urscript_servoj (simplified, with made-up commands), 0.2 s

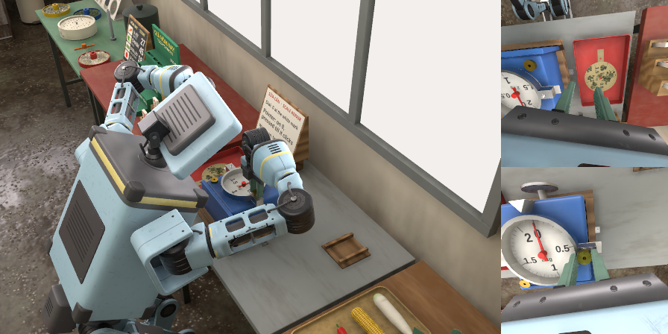R joints 132 21 -86 105 -78 94 -101, 443 -39 208, -1 1 -100, 11 -99 -1, 26. L joints 154 57 -102 123 -67 94 46, 407 252 254, 1 0 -100, 32 95 0, 36. Torso joints 351. Base. Camera -245 -1228 1397, 38 68 -62, 86 -50 -2
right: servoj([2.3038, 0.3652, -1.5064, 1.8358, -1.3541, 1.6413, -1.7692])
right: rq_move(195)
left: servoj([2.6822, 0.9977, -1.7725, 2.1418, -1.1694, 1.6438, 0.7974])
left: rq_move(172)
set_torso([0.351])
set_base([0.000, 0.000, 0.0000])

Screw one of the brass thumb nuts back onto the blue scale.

right: servoj([2.3349, 0.3652, -1.5422, 1.8318, -1.3297, 1.6138, -1.2640])
right: rq_move(255)
left: servoj([2.6857, 0.9968, -1.7698, 2.1390, -1.1659, 1.6472, 0.7968])
set_torso([0.349])
